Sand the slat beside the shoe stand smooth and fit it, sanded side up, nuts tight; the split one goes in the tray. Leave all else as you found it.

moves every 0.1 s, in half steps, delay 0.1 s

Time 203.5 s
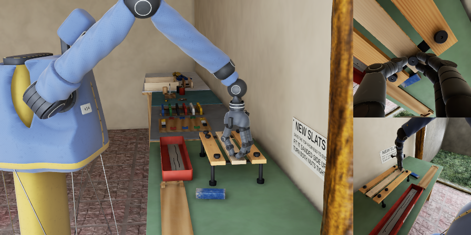C513 R558626633500600500572500431020t500478677i515520679m485519678e470476595

R499500504500506500500t500512496i500491496m500493497e508516489
R499500504500538500500t500516494i500488495m500490496e517548447
R501498504500572500500e527586403
R503498504500592500500i500487496m500489496e533610390
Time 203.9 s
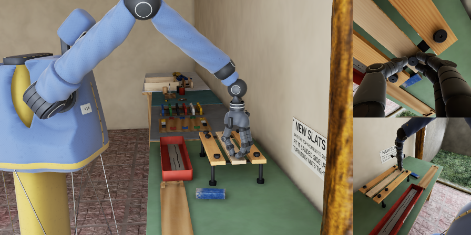C513 R558626633500600500565500424017t500480676i515519678m485518678e471479591

R502496502500596500500e527594419
R503496504500596502500i500488496
R501496504498596502500i500489496
R501496504498594500500
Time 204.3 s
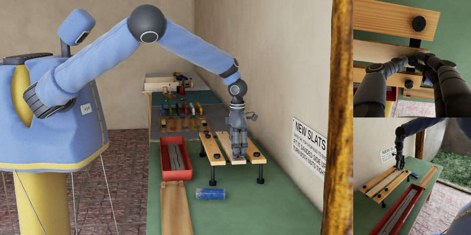C513 R558626633500600501505501400016t500479676i515518678m485517678e475496573

R502496502498596500500
R502496502500596500500
R502496502500594500500e510534484
R502496502500592500500e507522491
